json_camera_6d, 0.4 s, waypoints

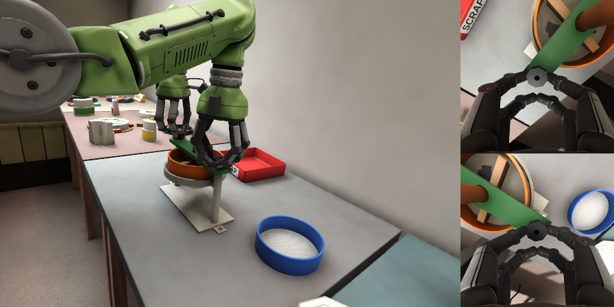R -26 15 500, -11 93 34, 93 22 -28, 26, tips 18 -21 146, 18 21 146, -18 6 142, -18 -7 142. L -154 -60 662, -11 93 35, -25 31 -91, 26, tips 18 21 146, 18 -22 146, -18 -7 141, -18 6 141. Base. Camera 355, 11 -93 -34
{"right": {"position": [-0.026, 0.015, 0.500], "rotation": [0.337, -0.289, 0.896, 0.934, 0.218, -0.282], "gripper": 0.026, "thumb": [0.018, -0.021, 0.146], "index": [0.018, 0.021, 0.146], "middle": [-0.018, 0.006, 0.142], "ring": [-0.018, -0.007, 0.142]}, "left": {"position": [-0.154, -0.060, 0.662], "rotation": [0.962, 0.185, -0.202, -0.253, 0.315, -0.915], "gripper": 0.026, "thumb": [0.018, 0.021, 0.146], "index": [0.018, -0.022, 0.146], "middle": [-0.018, -0.007, 0.141], "ring": [-0.018, 0.006, 0.141]}, "base": [0.000, 0.000, 0.000]}

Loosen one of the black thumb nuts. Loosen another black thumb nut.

{"right": {"position": [-0.026, 0.015, 0.501], "rotation": [0.356, -0.281, 0.891, 0.928, 0.216, -0.303], "gripper": 0.013, "thumb": [0.018, -0.022, 0.146], "index": [0.018, 0.021, 0.147], "middle": [-0.018, 0.006, 0.142], "ring": [-0.018, -0.007, 0.142]}, "left": {"position": [-0.153, -0.060, 0.662], "rotation": [0.955, 0.193, -0.224, -0.276, 0.309, -0.910], "gripper": 0.014, "thumb": [0.018, 0.021, 0.146], "index": [0.018, -0.022, 0.146], "middle": [-0.018, -0.007, 0.141], "ring": [-0.018, 0.006, 0.141]}, "base": [0.000, 0.000, 0.000]}
